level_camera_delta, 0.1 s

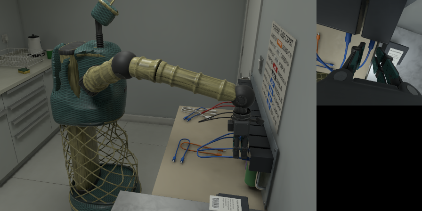R 322 624 941, 7 100 -2, -20 -1 -98, 32. Base. Camera 1688, 0 41 91, 100 0 0

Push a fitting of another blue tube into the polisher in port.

R474470522500510501512 B500500500
